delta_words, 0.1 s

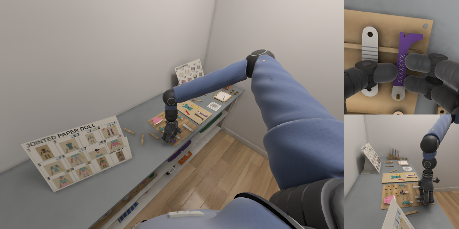R -6 719 494, 0 100 0, -69 0 -72, 7, tips 0 -16 159, 15 13 160, -15 14 160. Base. Camera 729, 0 69 72, 100 0 0

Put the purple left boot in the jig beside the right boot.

R right 2 up 11 away 3 close 7t500503498i500498499m500498499
